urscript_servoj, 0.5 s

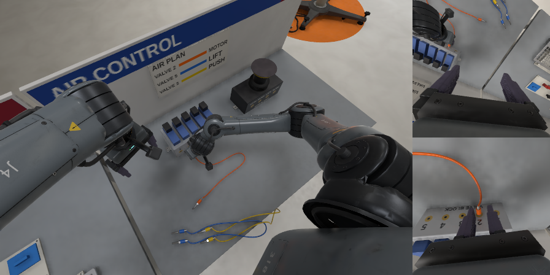R joints 16 46 -43 101 -51 -56 110, 441 -280 84, 34 -7 -94, 20 98 0, 28. L joints 127 -12 -127 88 -45 37 -167, 456 -86 397, 0 0 -100, 0 100 0, 94. Torso joints 604. Base. Camera 197 -50 896, 26 -35 -90, -80 -59 0
servoj([0.2772, 0.8048, -0.7534, 1.7614, -0.8941, -0.9703, 1.9152]) # right
rq_move(178) # right
servoj([2.2119, -0.2029, -2.2144, 1.5403, -0.7934, 0.6471, -2.9174]) # left
rq_move(0) # left
set_torso([0.604])
set_base([0.000, 0.000, 0.0000])

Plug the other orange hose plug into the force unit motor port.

servoj([0.2726, 0.8993, -0.8712, 1.9000, -0.8235, -0.8079, 1.4962]) # right
set_base([0.000, 0.000, 0.0001])
